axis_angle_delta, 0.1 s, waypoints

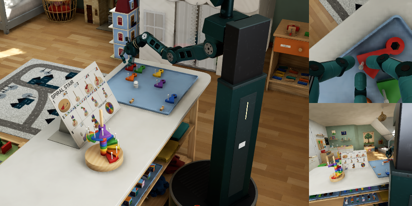R 770 102 64, 37 6 -93, -57 -78 -28, 20, tips 0 -18 153, 16 9 152, -16 9 153. Base. Camera -1414 1463 1327, 69 -50 -52, -58 -81 1

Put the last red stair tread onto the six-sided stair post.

position: 0.0 0.0 -1.4; gripper: 1.0; thumb: 0.0 0.4 0.0; index: -0.4 -0.2 0.0; middle: 0.4 -0.3 0.0
base: 0.0 0.0 0.0
